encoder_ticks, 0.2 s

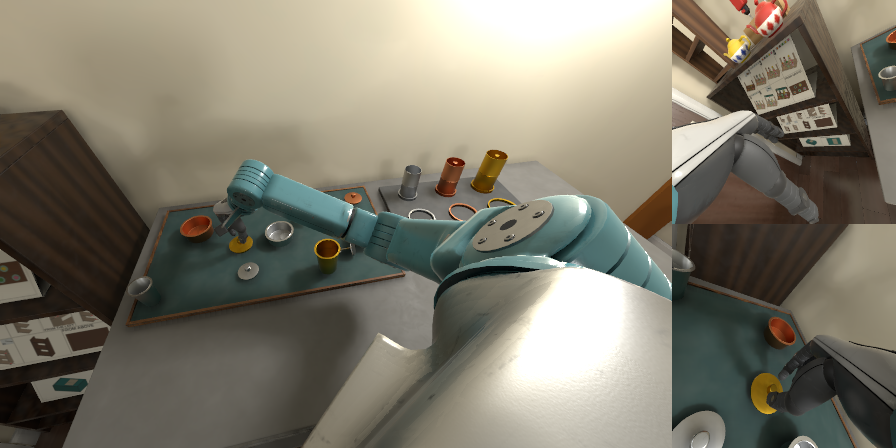R joints 43 30 -28 95 25 -78 27, 597 -258 848, 0 0 -100, 100 0 0, 12, tips 15 28 125, 15 67 125, 6 44 74. L joints 117 61 -103 120 66 -70 64, 516 257 1015, 0 0 -100, -100 0 0, 96, tips 15 12 123, 21 -106 124, 4 -106 125. Torso joints 271. Base. Head -52 45. Camera 133 -64 1328, 44 -55 -71, -79 -62 0
2537,2394,1734,3124,2338,1164,2352,12,15,28,125,15,67,125,6,44,74,3376,2747,875,3415,2796,1257,2779,96,15,12,123,21,-106,124,4,-106,125,271,0,0,2048,1459,2561

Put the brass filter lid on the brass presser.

2532,2390,1731,3109,2337,1176,2349,6,15,33,125,15,63,125,6,44,74,3376,2747,875,3415,2796,1257,2779,96,15,12,123,21,-106,124,4,-106,125,271,0,0,2048,1460,2561
